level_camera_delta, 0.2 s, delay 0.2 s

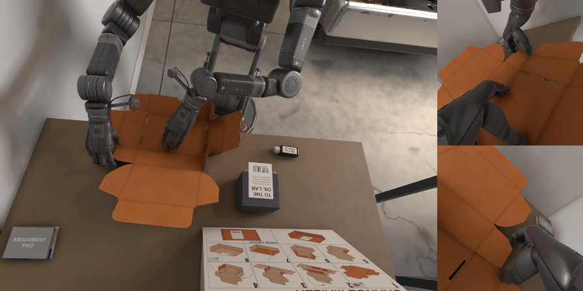R -270 743 300, 0 100 -3, -2 -3 -100, 63, tips 15 8 125, 21 86 126, 4 87 125, -13 87 122, -27 88 110. L -79 754 392, -12 99 2, 53 5 85, 96, tips 15 12 123, 21 -105 125, 4 -105 126, -13 -105 122, -28 -103 103. Base. Camera 1570, 9 90 42, 99 -10 0

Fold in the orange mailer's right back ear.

R509474539494493500501t500500500i500500500m500500500r500500500l500501500 L501516501502500499500t503496501i500500500m500496500r500500500l500500500 B500500500
